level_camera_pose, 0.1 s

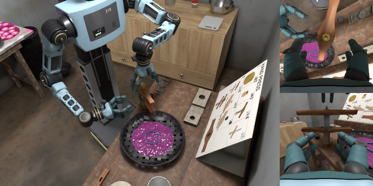R -139 859 745, 92 0 39, 39 0 -92, 56, tips 19 -36 131, 19 36 131, -19 36 131, -19 -36 131. L -33 743 769, -1 100 1, 82 1 58, 111, tips 19 63 132, 19 -64 131, -19 -64 131, -19 64 131. Base. Camera 1745, -6 72 69, 100 8 0
R465715436592500539539500408056t500500500i500500500m500500500r500500500 L492686442499600501582501558111t500500500i500500500m500500500r500500500 B500500500

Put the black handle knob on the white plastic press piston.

L495685445488599504565504576089t500489500i500512500m500512500r500488500
